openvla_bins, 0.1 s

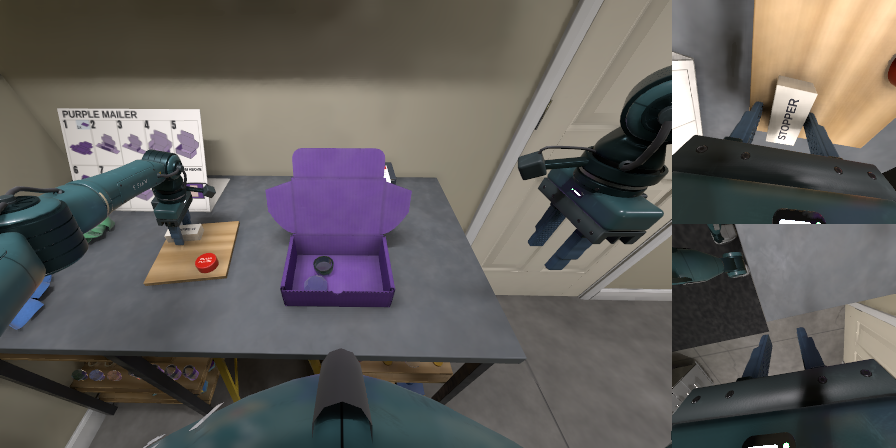R 318 40 379, 1 73 68, 2 -68 73, 36. L -424 23 700, -17 74 65, 11 67 -74, 58. Base. Head 1 43. Camera 519, 0 -73 -68

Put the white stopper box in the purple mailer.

128 128 128 128 128 128 83 128 128 128 129 128 128 74 128 128 128 128 128
